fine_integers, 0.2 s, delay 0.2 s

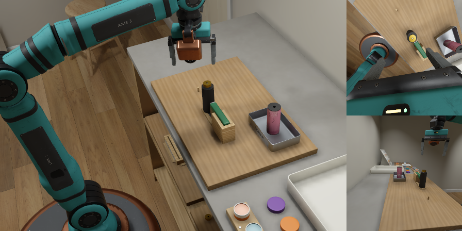R 496 -114 248, 0 0 -100, 76 -65 0, 110. Camera -154 -1069 1033, 38 65 -65, 81 -57 -10
49590,-11376,24750,28505,13196,-5,11000

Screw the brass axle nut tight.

done
